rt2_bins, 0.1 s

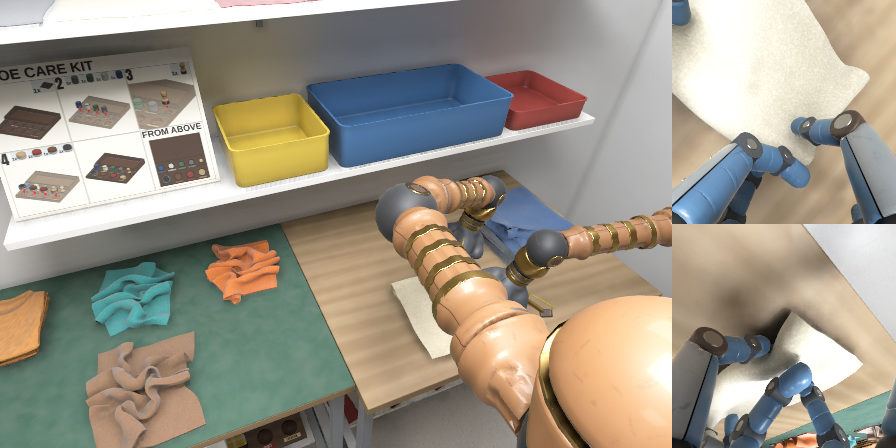R 549 -61 36, 18 33 -93, 0 94 34, 40, tips 0 -35 179, 139 0 161, 0 25 179, 20 0 142. L 704 -60 40, -2 34 -94, 0 94 34, 40, tips 0 25 179, -21 0 142, 0 -35 179, -140 0 161. Base. Camera 19 506 920, 72 -27 -64, -35 -94 1

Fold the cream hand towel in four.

0 127 123 131 128 128 128 203 128 128 128 128 128 128 128 128 128 128 128 128 128 123 130 127 128 128 203 128 128 128 128 128 128 128 128 128 128 128 128 128 128 128
